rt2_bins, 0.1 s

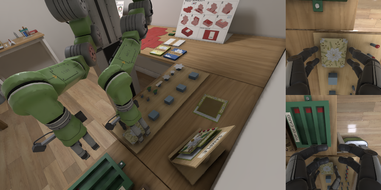R 388 -455 909, 0 3 -100, -100 -1 0, 22, tips 18 -19 131, 18 19 130, -18 19 131, -18 -19 130. L 428 -292 841, 0 0 -100, -100 -1 0, 78, tips 18 47 147, 18 -47 147, -18 -47 147, -18 47 147. Base. Camera 731 -429 1312, -60 43 -67, 70 69 -18

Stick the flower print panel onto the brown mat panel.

0 128 128 128 128 128 128 211 128 128 128 128 128 128 128 128 128 128 128 128 128 128 128 128 128 128 97 128 128 128 128 128 128 128 128 128 128 128 128 128 128 128
